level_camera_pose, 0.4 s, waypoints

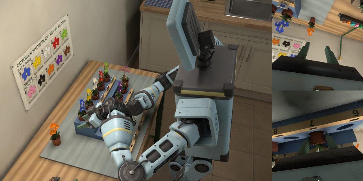R -131 1239 1149, -73 64 23, -29 1 -96, 50. L -224 992 890, -73 66 17, -23 0 -97, 53. Base. Camera 2124, 1 66 75, 100 -2 0
R467810537427564523471501404050 L444748472427566517477500403053 B500500500

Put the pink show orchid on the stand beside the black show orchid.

R469809537427564523471501404059
